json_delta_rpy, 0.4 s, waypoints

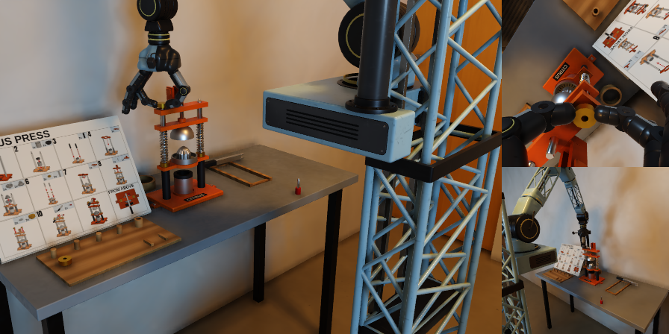R 655 142 301, 1 1 -100, 79 61 1, 21, tips 0 -24 157, 30 94 176, 0 20 159, -30 95 176. Base. Camera -520 963 629, 66 -67 -34, -71 -71 1

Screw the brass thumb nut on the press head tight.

{"arm": {"position": {"x": 1.1, "y": -0.4, "z": 0.9}, "rotation": {"roll": 0.0, "pitch": 0.0, "yaw": -17.4}, "grip": 0.02, "thumb": {"thumb_x": 0.0, "thumb_y": 14.6, "thumb_z": -7.3}, "index": {"index_x": 0.0, "index_y": 0.1, "index_z": -0.1}, "middle": {"middle_x": 0.0, "middle_y": -22.9, "middle_z": -12.5}, "ring": {"ring_x": 0.0, "ring_y": 0.1, "ring_z": -0.1}}}
